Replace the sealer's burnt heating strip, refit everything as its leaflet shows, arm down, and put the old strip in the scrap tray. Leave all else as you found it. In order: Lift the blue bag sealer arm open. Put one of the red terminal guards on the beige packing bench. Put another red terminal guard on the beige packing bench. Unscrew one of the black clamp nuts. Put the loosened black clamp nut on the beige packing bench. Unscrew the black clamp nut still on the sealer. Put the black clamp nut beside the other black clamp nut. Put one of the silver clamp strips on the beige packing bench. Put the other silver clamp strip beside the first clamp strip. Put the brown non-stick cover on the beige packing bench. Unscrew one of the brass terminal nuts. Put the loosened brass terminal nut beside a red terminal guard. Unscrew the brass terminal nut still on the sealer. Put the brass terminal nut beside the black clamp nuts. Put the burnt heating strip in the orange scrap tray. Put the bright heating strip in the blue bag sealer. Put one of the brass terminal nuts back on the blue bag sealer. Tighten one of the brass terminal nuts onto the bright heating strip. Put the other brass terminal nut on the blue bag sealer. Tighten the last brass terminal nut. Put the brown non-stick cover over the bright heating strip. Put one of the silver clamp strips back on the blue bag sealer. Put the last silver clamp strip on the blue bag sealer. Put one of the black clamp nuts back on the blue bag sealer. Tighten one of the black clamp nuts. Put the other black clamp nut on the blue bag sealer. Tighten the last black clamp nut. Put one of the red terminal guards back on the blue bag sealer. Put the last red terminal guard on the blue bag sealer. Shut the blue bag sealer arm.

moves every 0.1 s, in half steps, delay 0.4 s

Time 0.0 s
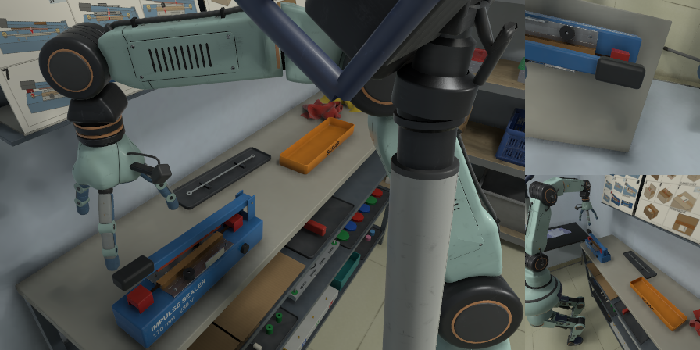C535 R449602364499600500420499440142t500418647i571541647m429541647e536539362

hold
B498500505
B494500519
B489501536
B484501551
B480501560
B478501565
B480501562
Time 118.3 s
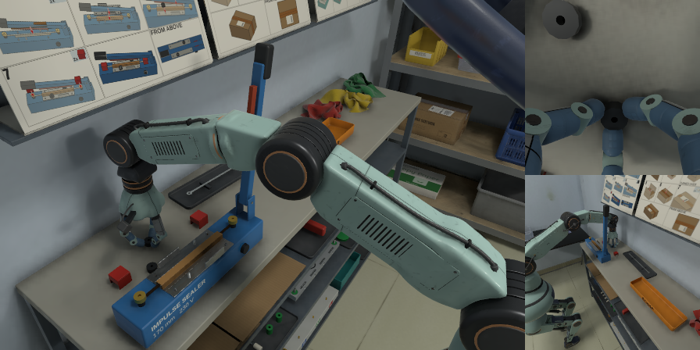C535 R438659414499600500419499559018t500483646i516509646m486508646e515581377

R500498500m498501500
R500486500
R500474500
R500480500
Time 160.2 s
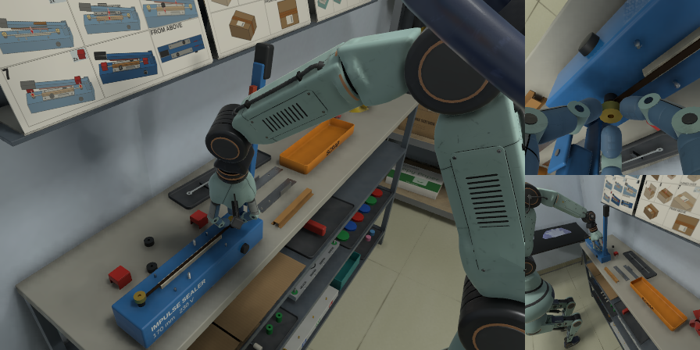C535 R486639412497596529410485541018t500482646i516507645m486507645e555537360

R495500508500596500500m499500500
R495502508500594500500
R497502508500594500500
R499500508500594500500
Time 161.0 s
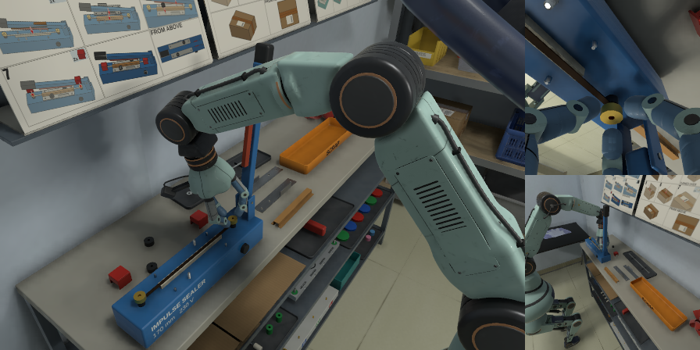C535 R484639413528596506529485595024t500480646i518510647m483510647e538550370

R500502500500508500500
hold
hold
Rt500505500i495498500
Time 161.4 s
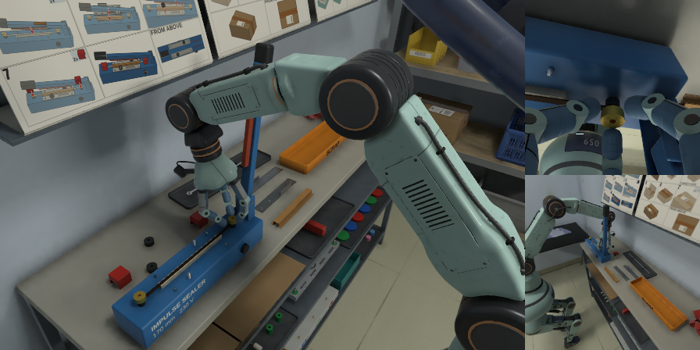C535 R485641414526596488580486558024t500480646i518510647m482510647e537554375

hold
Rt500505500
Rt500502499i496498498m505497498
Rt500506496i490494493m512493494
Rt500508495i487492491m515491492
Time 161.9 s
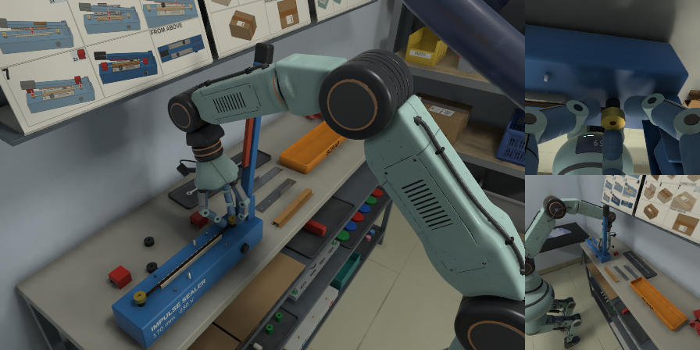C535 R485641414525596487582486555024t500481647i517509647m482510647e537554376

R500500498500478500500
R498500496500440500500t500508496i487494493m515491492
R499500494500416500500t500509496m515492493
R501502492500408500500i489495495m510496496
R501502494500404500500i488494494m511495496
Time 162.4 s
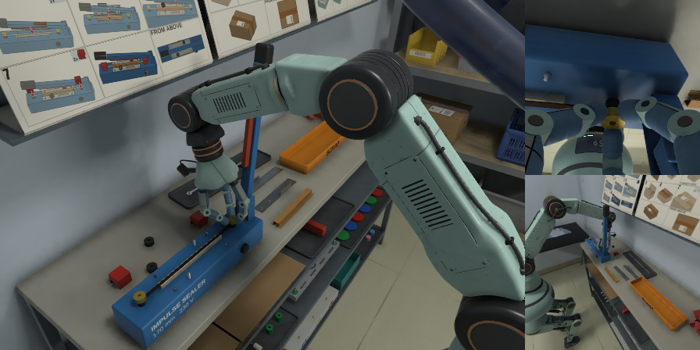C535 R485641414525596487582486555014t500486645i512506645m484509646e537554376

R503504494500404500500t500510495i487493493m513494495
R505504494500404500500t500511494i486493492m514494493
R506504497500404502500t500512493i486493491m515494492
R506504499500406502500t500513493i485492490m516493491
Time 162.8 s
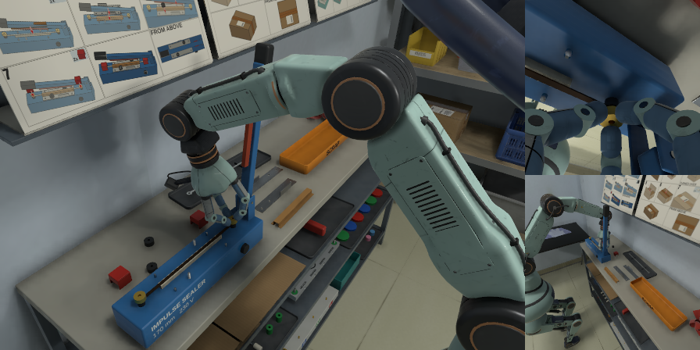C535 R485641413529596502541485590011t500487645i511506645m487506644e537551371

R506504499500406500500
R506504501498406500500
R506504503498406500500
R506504505500406500500
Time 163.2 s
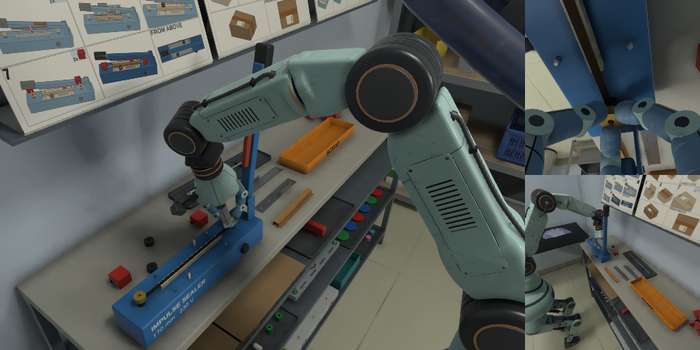C535 R485641413520596521471485595010t500487645i510505645m487506644e543545365

R506504505500404500500
R503504506498404500500
R503504508498404500500
R501504508500428502500
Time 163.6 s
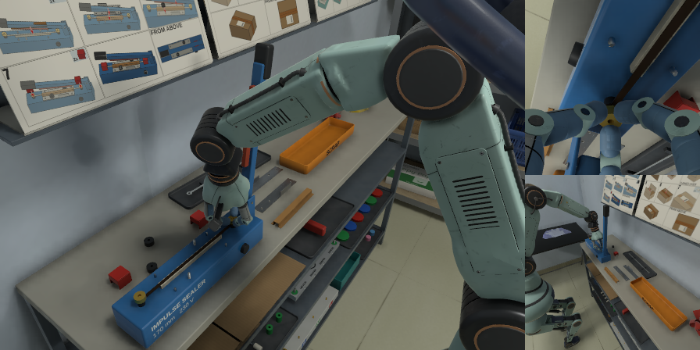C535 R486641412501596529417485553010t500486645i510504645m487505644e552539361

R497504506500464502500
R495504506m515493493
hold
hold
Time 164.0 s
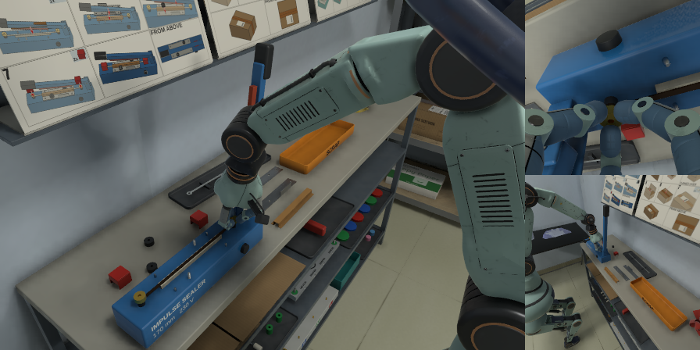C535 R487641412482596524402486485010t500486645i511504645m487506644e560535359

Rt500507497i492496496m507497497
Rt500501500i499500500m500500499
Rt500498500i502501500m498501500
Rt500496500i503502500m496502500
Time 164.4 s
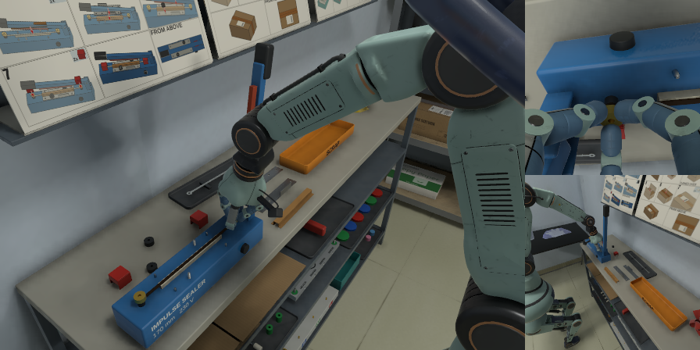C535 R487641413478595521406485469010t500486645i511504645m488506645e561535359

hold
hold
Rt500500499m498501500
Rm501500500
R500496498498522500500t500501499i499501499
